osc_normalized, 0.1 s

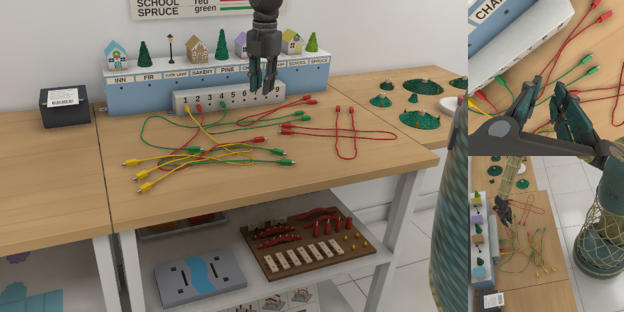R 657 -526 902, -1 -2 -100, -100 5 1, 26. Camera 226 452 1299, 40 -76 -51, -88 -48 2

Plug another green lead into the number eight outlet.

[-0.096, -0.092, -0.002, 0.004, 0.002, -0.132, 0.54]
